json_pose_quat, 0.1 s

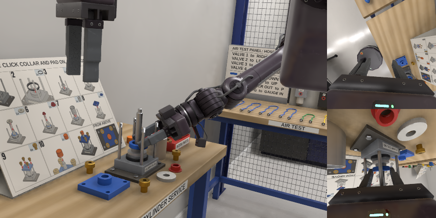R 478 -69 79, 61 63 -48, -72 69 0, 48. L 377 275 292, 0 0 -100, 88 -48 0, 62. Base. Camera 26 678 358, 45 -87 -21, -88 -48 8
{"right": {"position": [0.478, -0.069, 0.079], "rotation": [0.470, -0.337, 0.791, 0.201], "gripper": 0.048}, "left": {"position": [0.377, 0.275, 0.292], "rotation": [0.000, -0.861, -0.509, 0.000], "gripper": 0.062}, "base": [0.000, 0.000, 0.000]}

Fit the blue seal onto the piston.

{"right": {"position": [0.478, -0.069, 0.073], "rotation": [0.462, -0.337, 0.797, 0.194], "gripper": 0.043}, "left": {"position": [0.378, 0.276, 0.292]}}
